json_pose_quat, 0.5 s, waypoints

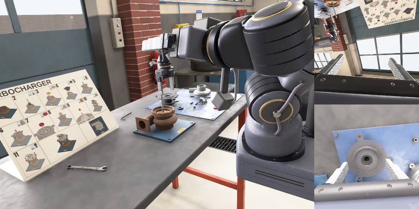R 647 -160 80, 0 0 -100, 0 -100 0, 92. L 213 386 351, 94 -34 -7, 35 90 27, 110. Base. Camera -55 775 394, 61 -73 -32, -78 -61 -10
{"right": {"position": [0.647, -0.160, 0.080], "rotation": [0.000, -1.000, -0.002, 0.001], "gripper": 0.092}, "left": {"position": [0.213, 0.386, 0.351], "rotation": [0.681, 0.225, 0.696, -0.027], "gripper": 0.110}, "base": [0.000, 0.000, 0.000]}

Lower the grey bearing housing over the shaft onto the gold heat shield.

{"right": {"position": [0.646, -0.161, 0.060], "rotation": [0.000, -1.000, -0.001, 0.001]}, "left": {"position": [0.213, 0.385, 0.351]}}
